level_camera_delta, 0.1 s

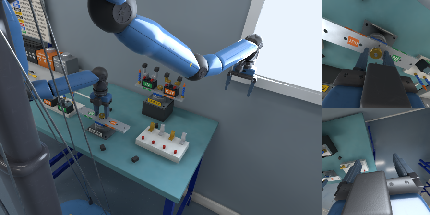R 408 460 910, 0 100 0, 89 0 -47, 94. L -242 676 928, 0 100 0, -97 0 24, 44. Base. Camera 779, 5 55 84, 100 -10 0

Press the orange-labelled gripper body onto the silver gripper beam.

R500500500 L500480501500498500524 B500500500
